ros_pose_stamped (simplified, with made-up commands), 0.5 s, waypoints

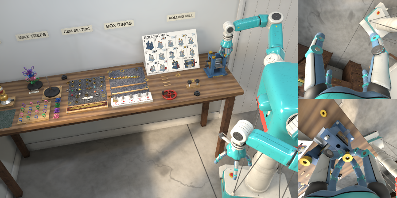R 298 -540 171, -2 0 -100, -33 94 1, 19, tips 0 -16 122, 16 0 122, 0 16 123, -16 0 122. L 348 430 227, 1 0 -100, 0 -100 0, 126, tips 0 73 123, 73 0 123, 0 -73 123, -73 0 123. Base. Camera 579 1159 1252, 13 -73 -67, -99 -13 -5
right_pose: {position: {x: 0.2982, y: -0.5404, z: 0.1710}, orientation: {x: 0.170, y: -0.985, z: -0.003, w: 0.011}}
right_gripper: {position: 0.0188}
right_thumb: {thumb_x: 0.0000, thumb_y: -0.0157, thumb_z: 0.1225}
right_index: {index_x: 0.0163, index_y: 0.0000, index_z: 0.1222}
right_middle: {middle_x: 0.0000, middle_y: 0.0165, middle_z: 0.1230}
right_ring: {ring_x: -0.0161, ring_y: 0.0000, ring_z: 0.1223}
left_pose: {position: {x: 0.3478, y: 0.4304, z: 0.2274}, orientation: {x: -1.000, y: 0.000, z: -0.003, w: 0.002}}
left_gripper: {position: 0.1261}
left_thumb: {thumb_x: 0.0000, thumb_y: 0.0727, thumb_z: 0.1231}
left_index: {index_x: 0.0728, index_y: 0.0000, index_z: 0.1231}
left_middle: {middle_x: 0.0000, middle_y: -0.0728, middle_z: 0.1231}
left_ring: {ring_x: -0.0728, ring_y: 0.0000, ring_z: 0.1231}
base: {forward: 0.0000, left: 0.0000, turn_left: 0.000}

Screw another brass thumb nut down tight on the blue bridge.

right_pose: {position: {x: 0.2975, y: -0.5399, z: 0.1728}, orientation: {x: -0.361, y: -0.932, z: 0.002, w: 0.011}}
right_gripper: {position: 0.0039}
right_thumb: {thumb_x: 0.0000, thumb_y: 0.0050, thumb_z: 0.1096}
right_index: {index_x: -0.0124, index_y: 0.0000, index_z: 0.1023}
right_middle: {middle_x: 0.0000, middle_y: -0.0146, middle_z: 0.1019}
right_ring: {ring_x: 0.0128, ring_y: 0.0000, ring_z: 0.1025}
left_pose: {position: {x: 0.3475, y: 0.4310, z: 0.2272}, orientation: {x: -1.000, y: 0.000, z: -0.003, w: 0.002}}
